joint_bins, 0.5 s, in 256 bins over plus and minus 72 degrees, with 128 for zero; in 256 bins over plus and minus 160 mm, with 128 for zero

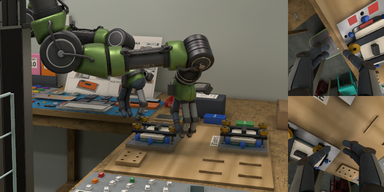R joints -23 11 85 40 -103 84, 457 16 66, 0 1 -100, 60 -80 0, 30, tips 0 -23 144, 12 24 146, -12 25 146. L joints -11 -38 127 19 -53 150, 273 151 65, -1 0 -100, 82 -57 0, 34, tips 0 26 145, 12 -24 146, -12 -25 146. Torso joints 731. Base. Camera 670 -1223 411, -25 95 -20, 97 26 3

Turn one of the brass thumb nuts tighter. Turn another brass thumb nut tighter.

123 123 134 129 131 133 67 128 126 129 128 128 128 128 128 128 127 137 124 126 124 132 60 128 129 128 128 128 128 128 128 128 128 128 128 128
